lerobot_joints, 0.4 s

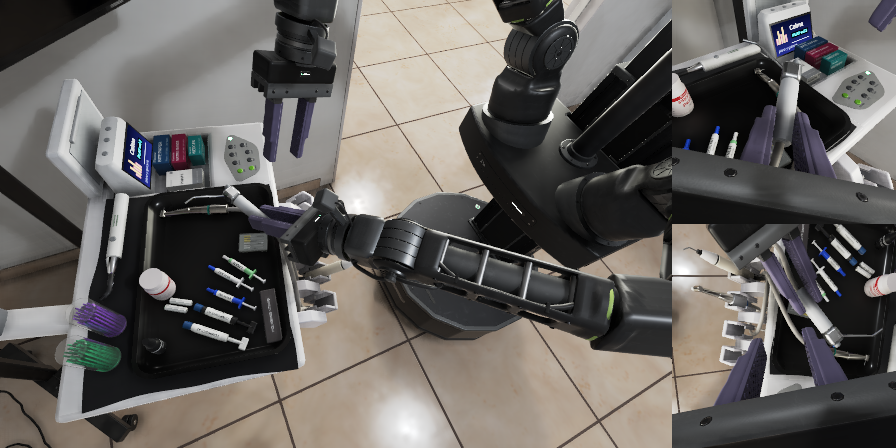R joints 10 36 29 70 -26 64 -83, 664 -124 949, 27 27 -92, 93 15 32, 40. L joints 27 66 56 85 -62 14 -25, 727 -66 859, 56 -69 -46, -82 -54 -18, 20. Torso joints 437. Camera 766 231 1364, -27 -41 -87, -91 39 10
{"right_j1.pos": 9.6, "right_j2.pos": 36.1, "right_j3.pos": 28.5, "right_j4.pos": 70.0, "right_j5.pos": -25.8, "right_j6.pos": 63.8, "right_j7.pos": -83.4, "right_grip.pos": 36, "left_j1.pos": 26.9, "left_j2.pos": 65.7, "left_j3.pos": 56.1, "left_j4.pos": 84.5, "left_j5.pos": -62.4, "left_j6.pos": 14.0, "left_j7.pos": -24.6, "left_grip.pos": 18, "t1.pos": 436.8}

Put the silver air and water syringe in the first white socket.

{"right_j1.pos": 8.1, "right_j2.pos": 37.3, "right_j3.pos": 28.3, "right_j4.pos": 68.9, "right_j5.pos": -26.5, "right_j6.pos": 63.6, "right_j7.pos": -82.2, "right_grip.pos": 36, "left_j1.pos": 38.5, "left_j2.pos": 81.6, "left_j3.pos": 77.7, "left_j4.pos": 80.2, "left_j5.pos": -53.7, "left_j6.pos": 35.4, "left_j7.pos": -62.9, "left_grip.pos": 6, "t1.pos": 436.6}
